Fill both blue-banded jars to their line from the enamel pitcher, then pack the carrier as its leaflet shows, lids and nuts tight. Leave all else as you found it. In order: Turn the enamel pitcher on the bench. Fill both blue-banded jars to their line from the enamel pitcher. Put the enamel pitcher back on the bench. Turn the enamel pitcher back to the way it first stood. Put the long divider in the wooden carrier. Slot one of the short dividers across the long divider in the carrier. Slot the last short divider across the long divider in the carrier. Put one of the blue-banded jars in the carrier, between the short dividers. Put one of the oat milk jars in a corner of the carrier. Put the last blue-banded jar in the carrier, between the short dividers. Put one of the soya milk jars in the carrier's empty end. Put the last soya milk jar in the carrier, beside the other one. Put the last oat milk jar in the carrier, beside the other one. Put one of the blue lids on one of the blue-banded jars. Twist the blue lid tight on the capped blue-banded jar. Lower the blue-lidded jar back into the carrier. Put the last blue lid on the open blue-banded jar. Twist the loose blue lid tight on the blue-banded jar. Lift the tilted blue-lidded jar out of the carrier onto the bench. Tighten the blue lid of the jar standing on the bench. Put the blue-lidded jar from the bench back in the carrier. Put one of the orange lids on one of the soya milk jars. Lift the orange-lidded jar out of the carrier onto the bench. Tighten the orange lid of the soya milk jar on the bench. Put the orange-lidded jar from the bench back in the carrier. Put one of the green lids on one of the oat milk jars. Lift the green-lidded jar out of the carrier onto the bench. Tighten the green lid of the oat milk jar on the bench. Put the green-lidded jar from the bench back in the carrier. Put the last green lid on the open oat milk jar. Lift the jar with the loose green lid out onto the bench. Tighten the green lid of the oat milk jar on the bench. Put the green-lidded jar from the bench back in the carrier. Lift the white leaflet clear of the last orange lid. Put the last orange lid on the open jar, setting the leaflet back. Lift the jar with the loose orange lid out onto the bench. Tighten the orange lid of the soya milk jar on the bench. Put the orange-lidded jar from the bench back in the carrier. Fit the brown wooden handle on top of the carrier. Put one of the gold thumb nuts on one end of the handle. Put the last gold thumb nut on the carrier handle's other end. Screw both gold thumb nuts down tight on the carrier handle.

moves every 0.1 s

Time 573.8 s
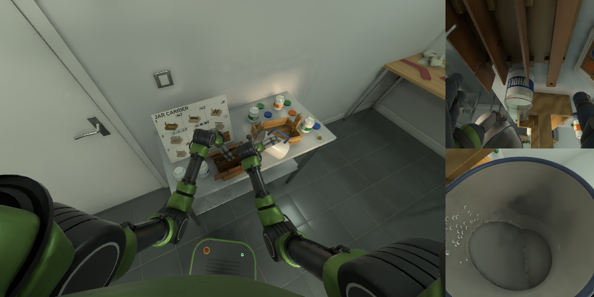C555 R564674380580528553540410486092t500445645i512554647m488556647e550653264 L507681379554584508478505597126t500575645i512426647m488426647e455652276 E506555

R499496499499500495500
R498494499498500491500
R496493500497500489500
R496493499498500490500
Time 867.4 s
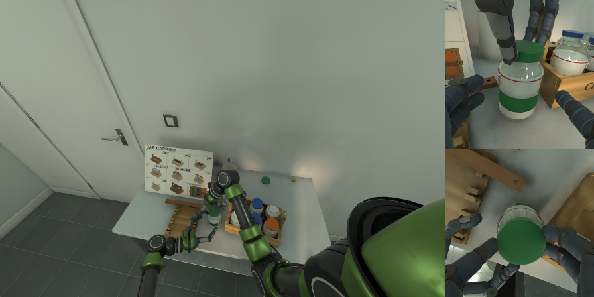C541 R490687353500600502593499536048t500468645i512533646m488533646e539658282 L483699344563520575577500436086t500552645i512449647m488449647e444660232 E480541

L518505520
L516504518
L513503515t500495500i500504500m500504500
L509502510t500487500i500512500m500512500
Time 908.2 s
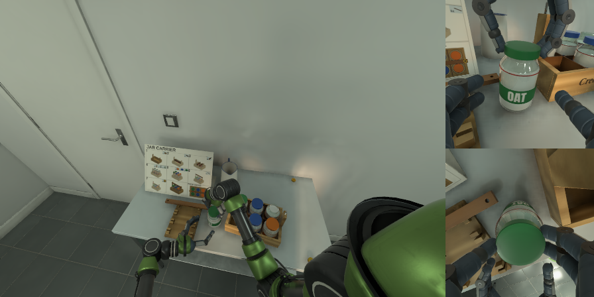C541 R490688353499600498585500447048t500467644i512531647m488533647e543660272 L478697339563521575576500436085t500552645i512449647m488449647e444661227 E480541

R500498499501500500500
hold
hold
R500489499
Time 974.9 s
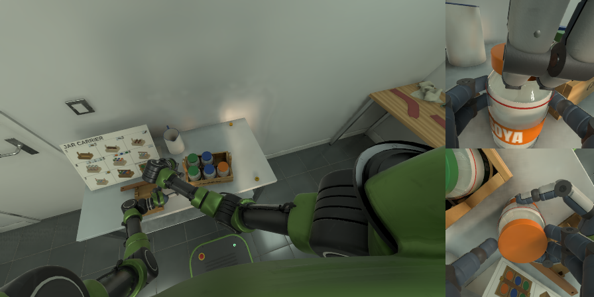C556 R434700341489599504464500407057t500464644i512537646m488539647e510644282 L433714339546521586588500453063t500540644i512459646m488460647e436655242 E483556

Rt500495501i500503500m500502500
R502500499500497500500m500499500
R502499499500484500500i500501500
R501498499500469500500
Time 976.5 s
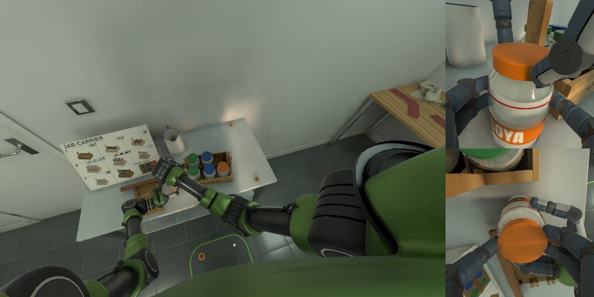C556 R434700341489599498516500401049t500469645i512535646m488534647e517648281 L433714339546521586588500453063t500540645i512460646m488460646e436655242 E483556

R501499499500522501500
R501499499500525501500
R501499500501525501500
R501499500501524500500
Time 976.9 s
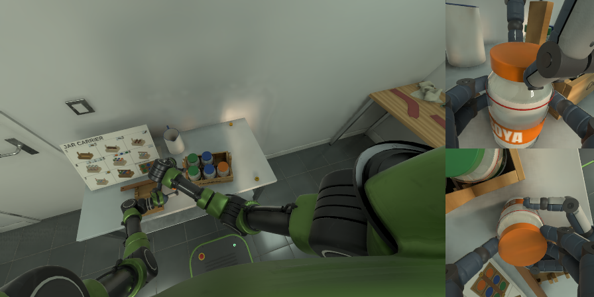C556 R434700341489599501490499401047t500469644i512531646m488535647e515647281 L432714339547520586588500452063t500539644i512459646m488460647e435655243 E483556

R500499500501518500500i500474493m500468490
hold
Ri500477494m500466490 Lt500467492m500533491
hold
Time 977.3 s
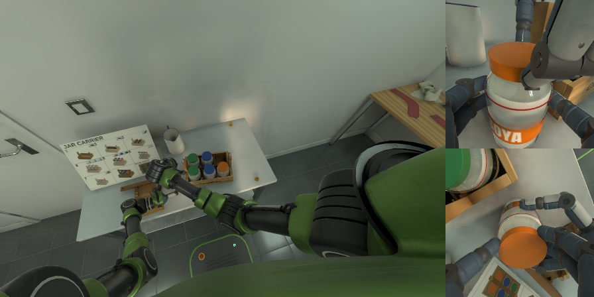C556 R434700341489599502478499402045t500470644i512528645m488536647e513646282 L432714340547520586588499453063t500539644i512458646m488459647e435654243 E483556

hold
Rt500517496i500489498m500482497
Rt500499500i500500501m500500501
Rt500499500i500501500m500501500
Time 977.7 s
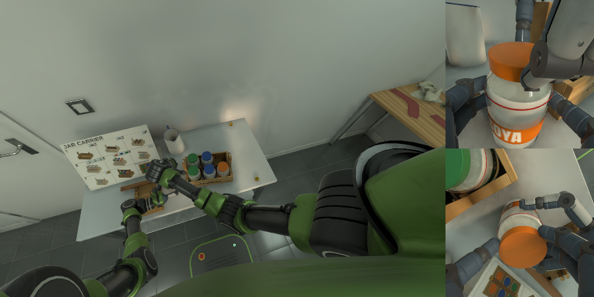C556 R434700341489599502478500402048t500469644i512530646m488538647e513645282 L432714340546520586588499453063t500539644i512458646m488459647e435654243 E483556

Rt500498500i500502500m500502500
Rt500497500i500503500m500503500
Rt500494501i500506500m500504500
Rt500493501i500506500 L503499498500500501500
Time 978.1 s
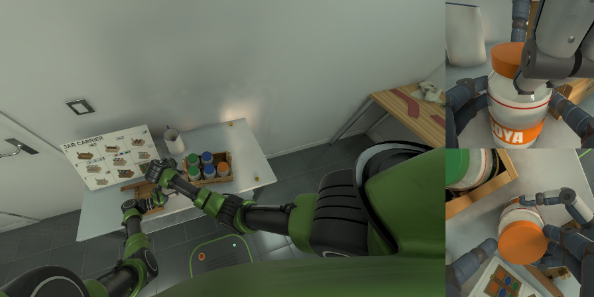C556 R434700341489599503477500403058t500464645i512536646m488541647e513645281 L433714339546520586588500453063t500540645i512459646m488460646e436655242 E483556

Ri500506500m500500499
Rm500498499
Rt500499500i500501500 L501499499
R501499500500494500500i500499500
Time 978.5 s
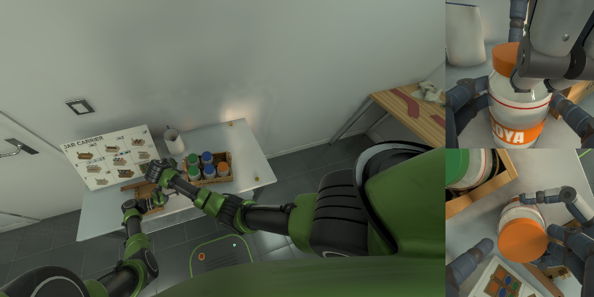C556 R434700341489599503477500403063t500460645i512540646m488540646e512645282 L433714339546521586588500453063t500540645i512460646m488460646e436655242 E483556

R501498500500483500500m500499500
R502498500500479500500t500508500i500492500m500492500
R502498499500484501500t500512500i500488500m500488500
Rt500512500i500488500m500492500
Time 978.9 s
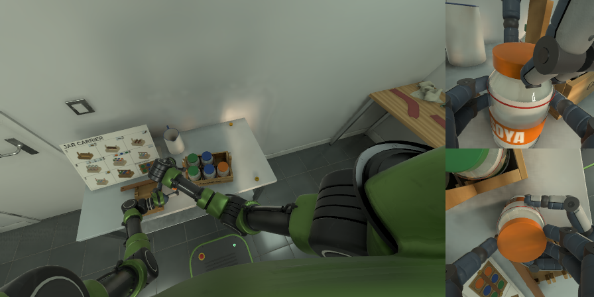C556 R434700341489599500497500400052t500466646i512535647m488535647e515647281 L433714339546521586588500453063t500541645i512460646m488460646e436655242 E483556

Rt500502500i500499500m500499500 Lt500464491i500531492m500530493
R501499500t500513497i500491498m500490498
Rt500526491i500480495m500479495
Rt500535485i500471491m500471491
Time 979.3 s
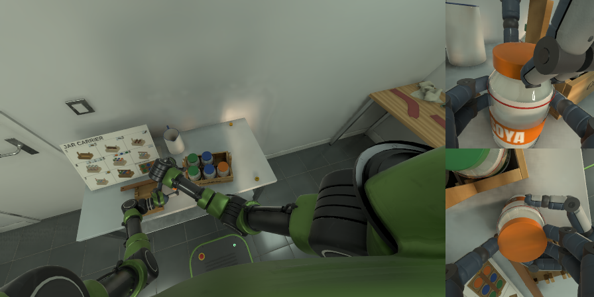C556 R434700341488599500498500400049t500468645i512535647m488535647e515647281 L433714339546521586588500453063t500541645i512460646m488460646e436655242 E483556

Rt500533487
Rt500533487i500470491m500470491
R502498499501500500500
R502498499501504500500
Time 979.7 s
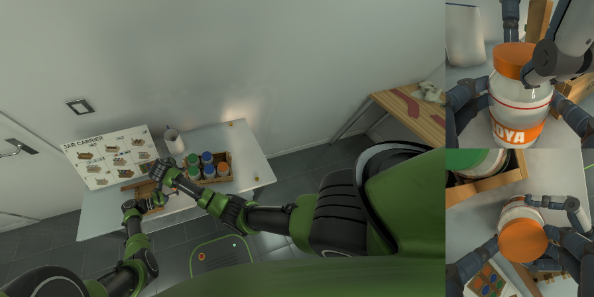C556 R434700341488599500498500400048t500469644i512534646m488535646e515647281 L433714339546521586588500453063t500541645i512460646m488461646e436655242 E483556

R502498499501512500500
R501499499500519500500
R501499499500523500500
R501499500501525500500
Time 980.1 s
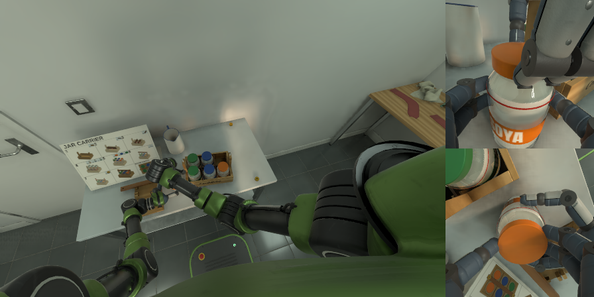C556 R434700341489599502478499402048t500469644i512533646m488535646e513646282 L433714339547521586588500452063t500540645i512460646m488460646e435655242 E483556

R501499500501526500500
R501499500501523500500
Ri500475493m500468491 Lt500467492i500533491m500533492
hold
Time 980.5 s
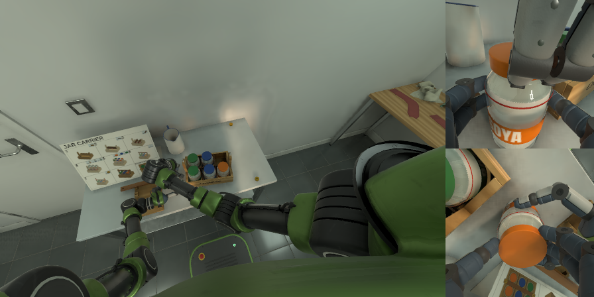C556 R434701341490599504458500409046t500470644i512530645m488536646e510644283 L432714340547521586588499452063t500539645i512458646m488459647e435654243 E483556

hold
hold
R499498501501501501500
R499497500501499501500t500525491i500483496m500475494 Lt500475495i500526495m500526495
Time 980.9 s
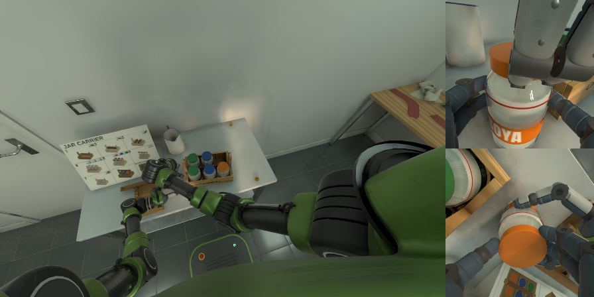C556 R434700341490599504458500409046t500470644i512530645m488536646e510644283 L432714340547521586588499452063t500539645i512458646m488459647e435654243 E483556

Rt500509498i500494499m500491499 Lt500491499i500509499m500509499
Rt500499500i500501500m500501500 Lt500501500i500499500m500499500
Rt500498500i500502500m500502500 Lt500502500i500498500m500498500
R500498500t500497500i500503500m500502500 Lt500504500i500498500m500498500
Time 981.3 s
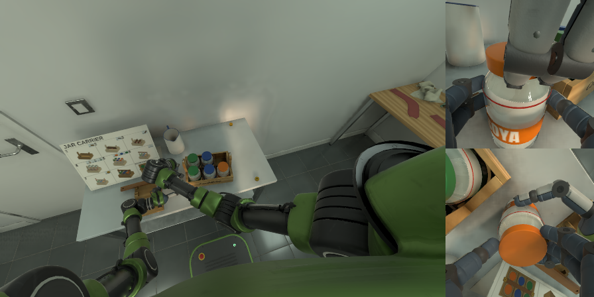C556 R434700341489599505459500409051t500467645i512532645m488538647e510644282 L433714339547521586588500453068t500540645i512454646m488455647e435655243 E483556

Rt500496500i500503500m500503500 Lt500505500i500498500m500498500
R501499499500500500500t500493501i500506501m500504500 Lt500509500i500494500m500494500
Ri500506501m500502500 Li500495500
Ri500505501m500499500 Li500499500m500498500
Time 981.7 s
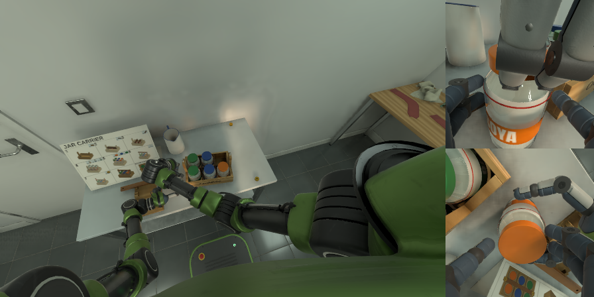C556 R434700341489599505459500409062t500461645i512539646m488541647e510644283 L433714339546521586588500453082t500549645i512449647m488450647e436655242 E483556

Ri500502500 Lt500502501
Rt500504500i500496500m500496500 L500499498t500503501i500499500m500499500
Rt500512500i500488500m500488500 L496497491
Rt500512500i500488500m500488500 L491494481t500502500
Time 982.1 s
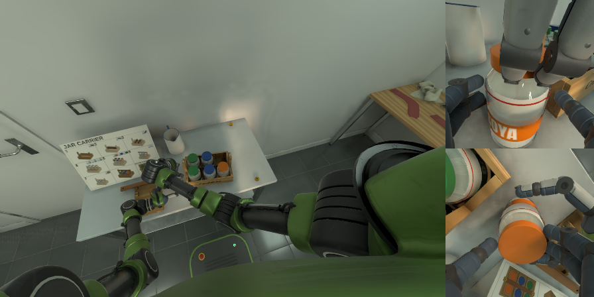C556 R434700341490599505459500409052t500466646i512534647m488536647e510644282 L432714338546521586588500453085t500552646i512449647m488449647e436655241 E483556

Rt500512500i500488500m500501500 L486492471
Rt500507498i500496499m500495499 L484491466
Rt500520493i500485496m500483496 L484492467
Rt500532487i500475492m500472492 L487492472
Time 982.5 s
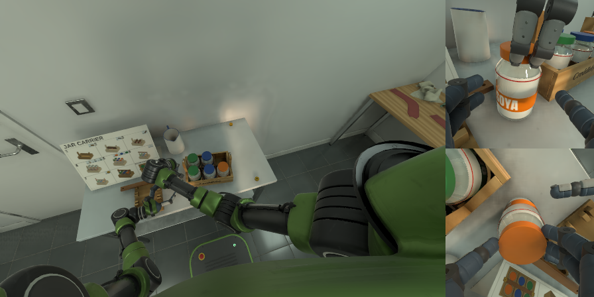C556 R434700341490599504459500409049t500469645i512533647m488536647e510644283 L426711327546521586588500453086t500552646i512449647m488449647e439656236 E483556

Rt500534485i500472491m500470491 L492495482
R501498500t500534486i500471491m500468491
L500499497
hold
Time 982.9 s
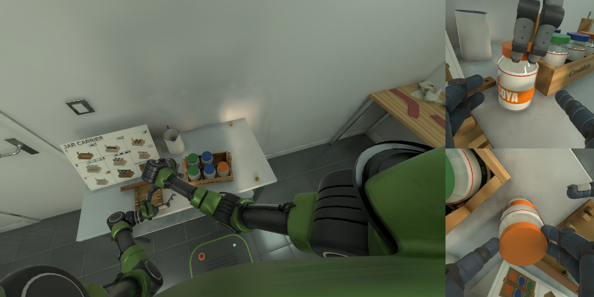C556 R434700341490599504459500409047t500470644i512533646m488536646e510644283 L425710324546521586588500453086t500552646i512449647m488449647e440656234 E483556

hold
hold
hold
hold
